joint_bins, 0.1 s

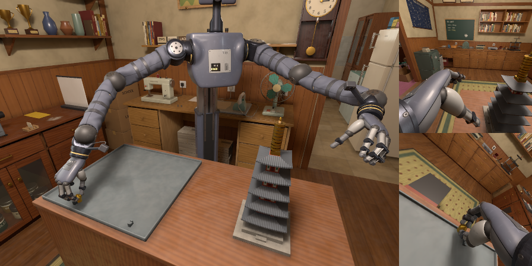R joints 28 68 -49 58 57 -32 40, 497 -677 76, 0 -1 -100, 79 -62 0, 12, tips 16 33 123, 23 60 125, 4 60 125, -10 40 61, -21 39 55. L joints 71 13 -30 17 97 -55 -33, 787 144 293, 3 -70 -71, -93 24 -28, 96, tips 15 12 123, 21 -106 124, 4 -106 125, -13 -107 122, -28 -104 102. Torso joints 805. Base. Camera 1151 -387 580, -88 23 -42, 26 97 -1

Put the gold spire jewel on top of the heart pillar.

130 136 131 144 129 118 132 0 128 128 128 128 128 128 128 128 128 128 128 128 128 128 128 128 128 128 127 128 128 127 255 128 128 128 128 128 128 128 128 128 128 128 128 128 128 128 128 128 128 128
